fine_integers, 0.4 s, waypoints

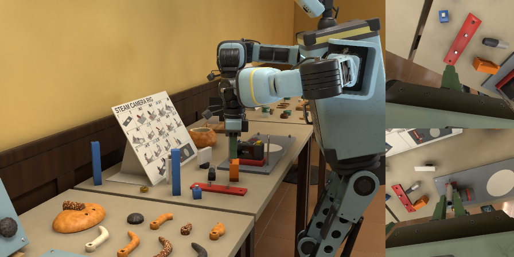R 391 46 1055, 0 0 -100, -27 -96 -1, 17. L 360 362 981, 0 -1 -100, 2 -100 1, 0. Base. Camera 294 1717 1376, 14 -97 -22, -99 -14 -2
39142,4576,105451,-31083,4194,-35,1706,35956,36232,98117,31351,369,25,0,0,0,0

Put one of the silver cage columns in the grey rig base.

39130,4680,100489,-31081,4194,-41,0,35954,36229,98119,31351,366,26,0,2,-2,0
